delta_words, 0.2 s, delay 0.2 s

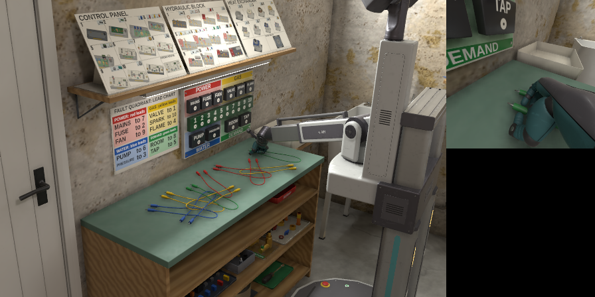R 184 1031 2536, -45 86 21, 46 2 89, 3, tips 18 31 103, 19 62 103, 6 36 86, -8 31 78, -18 32 69. Base. Camera 1027, 1 37 93, 100 -2 0

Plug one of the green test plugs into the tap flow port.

R right 1 up 3 tipaway 0 open 8t499498502i499510504m500500500r500500500l500501502 B500500500
